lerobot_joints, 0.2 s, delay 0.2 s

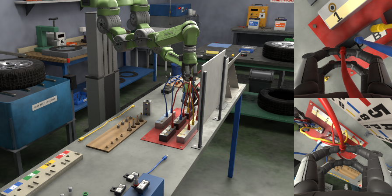R joints 15 53 42 14 54 -138 92, 666 -355 279, 1 2 -100, 59 -81 0, 9, tips 19 -13 131, 18 12 131, -18 5 129, -18 -5 129. L joints -30 37 33 13 27 -90 111, 603 -105 37, 10 -7 -99, -58 -81 0, 9, tips 18 12 130, 18 -14 129, -18 -5 130, -18 5 130. Torso joints 797. Base. Camera 1167 -1796 720, -43 84 -34, 89 46 1
{"right_j1.pos": 15.4, "right_j2.pos": 53.3, "right_j3.pos": 41.8, "right_j4.pos": 13.7, "right_j5.pos": 53.8, "right_j6.pos": -138.3, "right_j7.pos": 91.8, "right_grip.pos": 7, "right_thumb_x.pos": 18.6, "right_thumb_y.pos": -12.5, "right_thumb_z.pos": 130.5, "right_index_x.pos": 18.4, "right_index_y.pos": 12.3, "right_index_z.pos": 130.8, "right_middle_x.pos": -18.4, "right_middle_y.pos": 5.2, "right_middle_z.pos": 128.9, "right_ring_x.pos": -18.4, "right_ring_y.pos": -5.1, "right_ring_z.pos": 128.6, "left_j1.pos": -29.9, "left_j2.pos": 37.0, "left_j3.pos": 33.4, "left_j4.pos": 12.6, "left_j5.pos": 27.2, "left_j6.pos": -90.4, "left_j7.pos": 110.9, "left_grip.pos": 7, "left_thumb_x.pos": 17.7, "left_thumb_y.pos": 11.7, "left_thumb_z.pos": 129.7, "left_index_x.pos": 18.4, "left_index_y.pos": -13.7, "left_index_z.pos": 129.3, "left_middle_x.pos": -18.4, "left_middle_y.pos": -4.8, "left_middle_z.pos": 130.2, "left_ring_x.pos": -18.4, "left_ring_y.pos": 4.8, "left_ring_z.pos": 130.0, "t1.pos": 796.5, "forward.pos": 0.0, "left.pos": 0.0, "turn_left.pos": 0.0}

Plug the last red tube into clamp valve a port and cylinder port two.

{"right_j1.pos": 15.4, "right_j2.pos": 53.1, "right_j3.pos": 42.2, "right_j4.pos": 13.6, "right_j5.pos": 53.9, "right_j6.pos": -138.5, "right_j7.pos": 91.9, "right_grip.pos": 0, "right_thumb_x.pos": 18.5, "right_thumb_y.pos": 6.5, "right_thumb_z.pos": 116.5, "right_index_x.pos": 18.4, "right_index_y.pos": -16.7, "right_index_z.pos": 107.5, "right_middle_x.pos": -18.4, "right_middle_y.pos": -19.0, "right_middle_z.pos": 107.7, "right_ring_x.pos": -18.4, "right_ring_y.pos": 19.7, "right_ring_z.pos": 108.1, "left_j1.pos": -29.8, "left_j2.pos": 37.8, "left_j3.pos": 32.4, "left_j4.pos": 12.0, "left_j5.pos": 27.4, "left_j6.pos": -90.6, "left_j7.pos": 110.9, "left_grip.pos": 0, "left_thumb_x.pos": 18.2, "left_thumb_y.pos": -7.3, "left_thumb_z.pos": 115.8, "left_index_x.pos": 18.4, "left_index_y.pos": 15.3, "left_index_z.pos": 108.5, "left_middle_x.pos": -18.4, "left_middle_y.pos": 23.3, "left_middle_z.pos": 105.9, "left_ring_x.pos": -18.4, "left_ring_y.pos": -22.1, "left_ring_z.pos": 106.7, "t1.pos": 796.5, "forward.pos": 0.0, "left.pos": 0.1, "turn_left.pos": 0.0}
